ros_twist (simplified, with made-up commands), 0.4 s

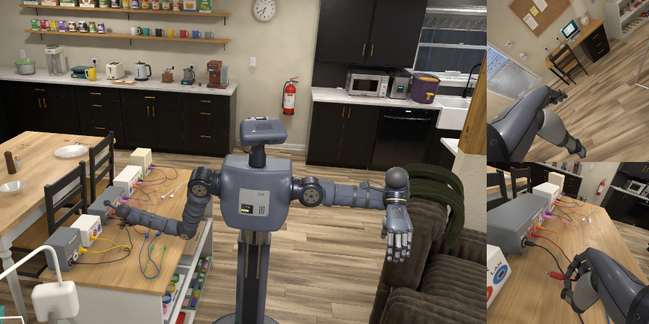R -120 -681 59, -8 -36 -93, -98 20 1, 0, tips 17 36 106, 20 52 108, 6 44 67, -10 41 61, -21 40 54. L 410 452 472, 0 0 -100, -100 0 0, 96, tips 15 12 123, 21 -106 124, 4 -106 125, -13 -107 122, -28 -104 102. Base. Camera 1430 78 1198, -90 -9 -42, -11 99 4

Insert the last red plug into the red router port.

right_twist: {linear: {x: 0.106, y: -0.066, z: -0.038}, angular: {x: 0.00, y: -0.01, z: 0.27}}
right_gripper: {position: 0.000}
right_thumb: {thumb_x: 0.000, thumb_y: 0.000, thumb_z: 0.000}
right_index: {index_x: 0.000, index_y: 0.000, index_z: 0.000}
right_middle: {middle_x: 0.000, middle_y: 0.000, middle_z: 0.000}
right_ring: {ring_x: 0.000, ring_y: 0.000, ring_z: 0.000}
right_little: {little_x: 0.000, little_y: 0.000, little_z: 0.000}
left_twist: {linear: {x: 0.000, y: 0.000, z: 0.000}, angular: {x: 0.00, y: 0.00, z: 0.00}}
left_gripper: {position: 0.096}
left_thumb: {thumb_x: 0.000, thumb_y: 0.000, thumb_z: 0.000}
left_index: {index_x: 0.000, index_y: 0.000, index_z: 0.000}
left_middle: {middle_x: 0.000, middle_y: 0.000, middle_z: 0.000}
left_ring: {ring_x: 0.000, ring_y: 0.000, ring_z: 0.000}
left_little: {little_x: 0.000, little_y: 0.000, little_z: 0.000}
cmd_vel: {linear: {x: 0.000, y: 0.000}, angular: {z: 0.000}}
